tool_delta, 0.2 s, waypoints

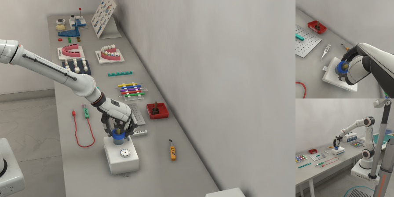R -98 905 1188, -1 100 1, 98 0 19, 48, tips 22 32 176, 34 101 178, 8 102 178, -14 60 80, -31 59 72. Base. Camera 1028, 2 52 85, 100 -3 0

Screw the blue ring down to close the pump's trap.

R499499500500499516485t502537489i497481495m499481493r499502499l501500500 B500500500
